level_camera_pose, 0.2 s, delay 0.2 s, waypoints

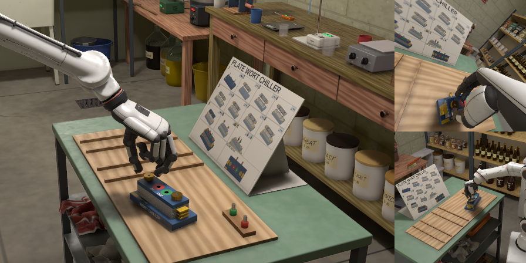R -108 692 1354, -1 100 0, 100 1 -8, 32, tips 21 40 177, 33 93 178, 9 93 178, -14 57 94, -30 55 84. Base. Camera 806, 1 40 92, 100 -3 0
R473673588499600500600501492032t500500500i500500500m500500500r500500500l500500500 B500500500

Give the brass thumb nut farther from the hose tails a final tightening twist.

R473677588499600500600501491031t500501500i500500499l500501499
